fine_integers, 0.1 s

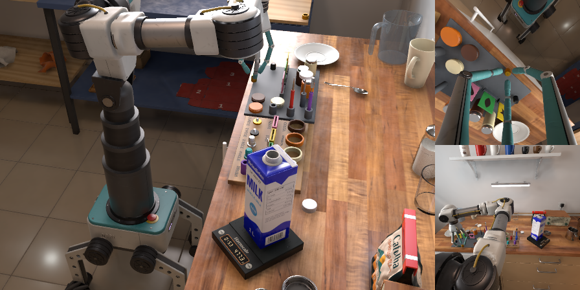R 412 118 952, 0 0 -100, -24 97 0, 27, tips 0 -20 200, 17 10 200, -17 10 200. Base. Camera 582 -1231 1770, -16 76 -63, 98 21 0
41229,11829,95211,-3862,31173,-4,2696,0,-1988,19991,1743,972,19971,-1715,989,19993,0,0,0

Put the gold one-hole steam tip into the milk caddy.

41298,11925,93427,-3842,31150,16,2721,0,-1984,19994,1702,923,19963,-1705,973,19995,-1,6,0
